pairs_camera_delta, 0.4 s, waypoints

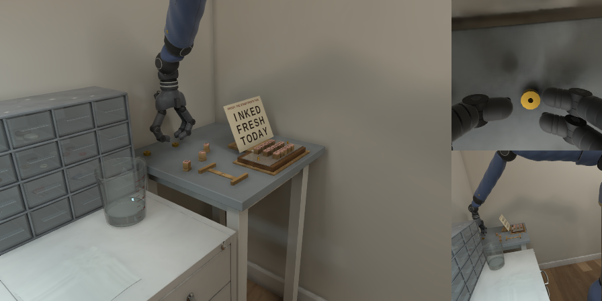R -184 -40 1162, 2 93 37, 74 -26 63, 29, tips 0 -26 159, 15 25 160, -15 25 160. Base. Camera 409, -1 -93 -36

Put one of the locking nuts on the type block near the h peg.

position x=+4 y=+25 z=+9 grip=-1 thumb thumb_x=+0 thumb_y=+0 thumb_z=+0 index index_x=+0 index_y=+0 index_z=+0 middle middle_x=+0 middle_y=+0 middle_z=+0 | base forward=+0 left=+0 turn_left=+0.0
